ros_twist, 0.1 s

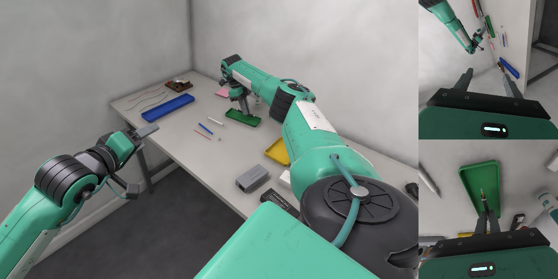R 555 -741 46, -42 -8 -91, 18 -98 0, 8. L 519 -240 220, 33 -91 -27, 47 40 -79, 70. Camera 115 -63 572, 53 -53 -66, -71 -71 0

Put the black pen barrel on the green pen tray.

right_twist: {linear: {x: 0.000, y: 0.000, z: 0.000}, angular: {x: 0.00, y: 0.00, z: 0.00}}
right_gripper: {position: 0.000}
left_twist: {linear: {x: 0.000, y: 0.000, z: 0.000}, angular: {x: 0.00, y: 0.00, z: 0.00}}
left_gripper: {position: 0.070}
